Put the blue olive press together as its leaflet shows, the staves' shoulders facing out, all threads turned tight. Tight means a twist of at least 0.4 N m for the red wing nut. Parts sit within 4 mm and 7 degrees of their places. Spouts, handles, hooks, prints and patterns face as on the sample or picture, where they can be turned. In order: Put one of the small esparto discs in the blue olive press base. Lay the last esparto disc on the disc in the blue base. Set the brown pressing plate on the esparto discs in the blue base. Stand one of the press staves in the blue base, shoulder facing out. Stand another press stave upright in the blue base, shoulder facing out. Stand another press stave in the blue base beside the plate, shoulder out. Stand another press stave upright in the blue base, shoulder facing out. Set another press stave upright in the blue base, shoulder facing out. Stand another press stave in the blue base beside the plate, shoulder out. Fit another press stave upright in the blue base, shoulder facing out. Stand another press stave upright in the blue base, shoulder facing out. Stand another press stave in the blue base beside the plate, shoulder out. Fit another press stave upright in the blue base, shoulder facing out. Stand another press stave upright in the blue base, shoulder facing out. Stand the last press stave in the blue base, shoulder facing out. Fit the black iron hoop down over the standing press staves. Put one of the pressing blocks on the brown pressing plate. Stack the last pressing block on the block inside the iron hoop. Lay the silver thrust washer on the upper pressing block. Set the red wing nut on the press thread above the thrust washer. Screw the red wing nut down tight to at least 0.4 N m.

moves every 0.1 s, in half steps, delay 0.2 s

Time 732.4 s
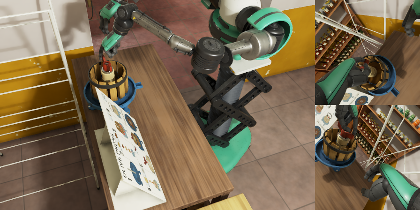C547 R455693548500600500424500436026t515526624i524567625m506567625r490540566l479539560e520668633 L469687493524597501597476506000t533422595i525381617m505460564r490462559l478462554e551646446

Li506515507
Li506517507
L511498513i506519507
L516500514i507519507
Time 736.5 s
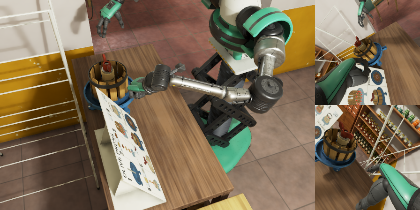C547 R456693549500600500423500436096t515488623i523601626m507606625r490540566l479539560e520668633 L498692437500600500564500423000t533423595i529391622m505460564r490462559l478462554e593659414

Lt500505506i499500500m500501503
L501498502t498524521i496501501m500501520r500505508l501502503
Lt490560531i494502502m499478550r499496539l502503524
Lt487574523i494503502m499446555r496457562l498483549
Lt485564508i496503502m499436538r497428550l493444547
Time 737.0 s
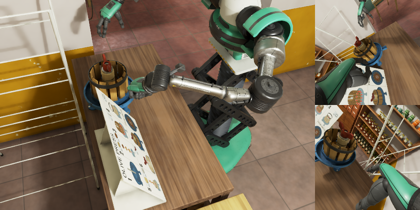C547 R456693549500600500424500436096t515488623i523601626m507606625r490540566l479539560e520668633 L498692437500600500564500423005t531446616i525391622m505460588r490467572l479466561e593659414

Lt490538497m499454512l491435525
Lt495517496m500479500l497453500
Lm500493499r501489498l500481494
Ll501492496
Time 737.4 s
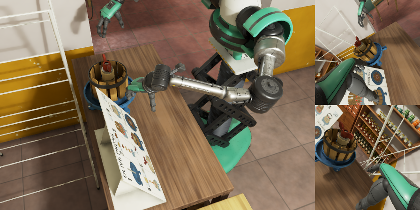C547 R456693549500600500423500436096t515488623i523601626m507606625r490540566l479539560e520668633 L498692437500600500564500423096t516510624i521394624m504396626r487397622l471404607e593659414

Lr500498500
hold
hold
hold
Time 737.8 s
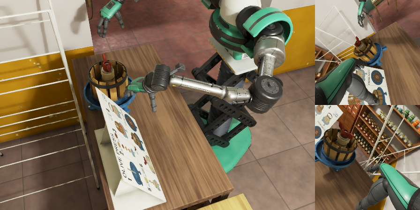C547 R456693549500600500423500436096t515488623i523601626m507606625r490540566l479539560e520668633 L498692437500600500564500423096t516512623i521394624m504394625r487393621l472396603e593659414

hold
hold
hold
hold
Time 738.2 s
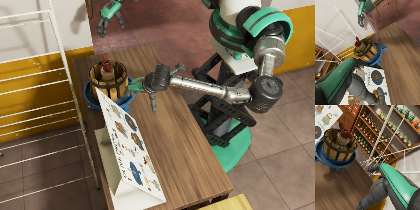C547 R456693549500600500423500436096t515488623i523601626m507606625r490540566l479539560e520668633 L498692437500600500564500423096t516512623i521394624m504394625r487393622l472396602e593659414

hold
hold
hold
hold
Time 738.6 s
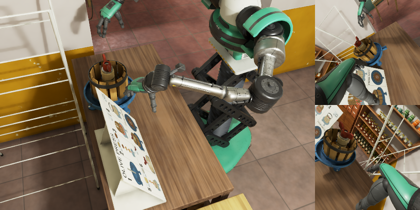C547 R456693549500600500423500436096t515488623i523601626m507606625r490540566l479539560e520668633 L498692437500600500564500423096t516512623i521394624m504394625r487393622l472396602e593659414

done
